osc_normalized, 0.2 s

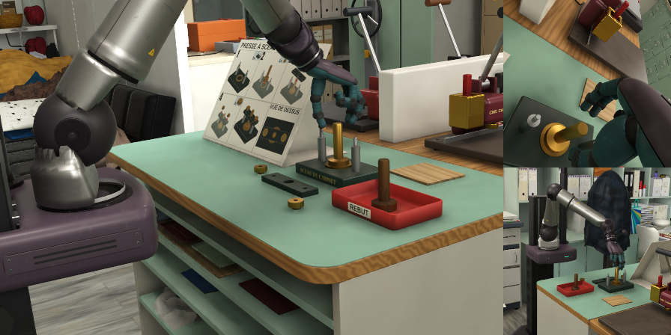R 605 177 125, 2 -2 -100, 100 -7 3, 49, tips 14 15 124, 24 79 125, 6 79 125, -10 41 65, -21 39 59. Camera -53 -908 382, 38 89 -27, 91 -41 -7

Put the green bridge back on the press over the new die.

[-0.114, -0.002, 0.064, -0.001, 0.014, 0.041, -0.04, 0.000, 0.000, 0.000, 0.000, 0.000, 0.000, 0.000, 0.000, 0.000, 0.000, 0.000, 0.000, 0.000, 0.000, 0.000]
